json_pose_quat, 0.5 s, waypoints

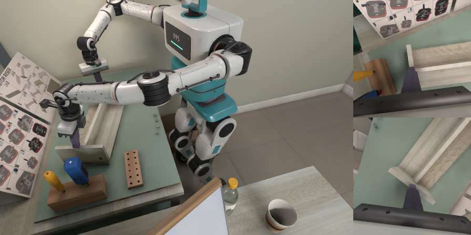R 459 -292 903, 0 0 -100, 100 5 0, 0. L 646 45 905, 23 -11 -97, -46 -89 0, 0. Base. Camera 512 703 1534, -33 -65 -69, -88 48 -4
{"right": {"position": [0.459, -0.292, 0.903], "rotation": [0.003, 0.690, 0.724, 0.000], "gripper": 0.000}, "left": {"position": [0.646, 0.045, 0.905], "rotation": [0.028, 0.963, -0.236, 0.124], "gripper": 0.000}, "base": [0.000, 0.000, 0.000]}

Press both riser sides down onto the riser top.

{"right": {"position": [0.462, -0.292, 0.876], "rotation": [0.000, 0.691, 0.723, -0.001]}, "left": {"position": [0.647, 0.044, 0.870], "rotation": [0.031, 0.964, -0.236, 0.118]}}
